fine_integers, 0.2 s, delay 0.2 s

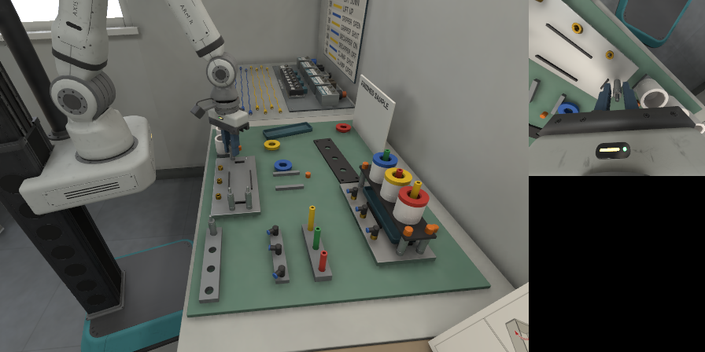R 393 -117 881, 0 0 -100, -48 88 0, 21. Base. Camera 260 -814 1302, 25 76 -59, 94 -33 -3
39335,-11700,88073,7832,-30408,1,2104,0,0,0

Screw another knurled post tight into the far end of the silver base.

39345,-11695,88068,20675,-23639,19,2104,-1,0,0
